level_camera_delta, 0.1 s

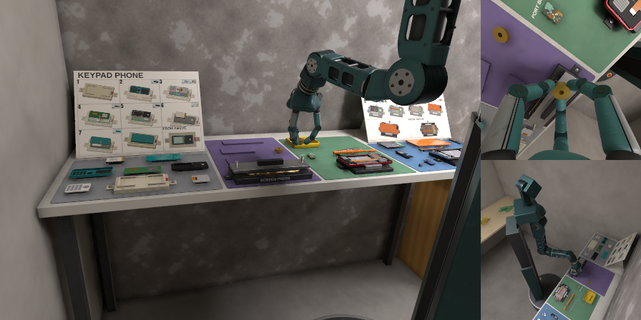R 193 296 954, -1 100 0, 33 0 -94, 24, tips 0 -20 152, 18 10 153, -18 10 152. Base. Camera 1198, 1 36 93, 100 -3 0

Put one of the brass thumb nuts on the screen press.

R507499475499496499485t500507497i490493495m508495496 B500500500
